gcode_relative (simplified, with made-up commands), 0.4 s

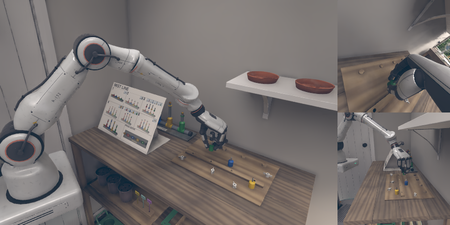R 779 -140 78, 0 0 -100, 79 -62 0, 13, tips 22 47 176, 34 81 178, 8 83 178, -14 58 84, -30 58 76. Base. Camera 109 -727 639, 52 74 -41, 82 -57 2

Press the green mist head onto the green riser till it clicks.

G91 G1 X6.0 Y68.8 Z51.9 A0.1 B-0.1 C7.7 S0.0
M100 (thumb) 0.0 1.1 0.0
M100 (middle) 0.3 -1.2 -0.1
M100 (ring) -0.8 2.2 -3.0
M100 (little) -0.8 1.5 -3.0
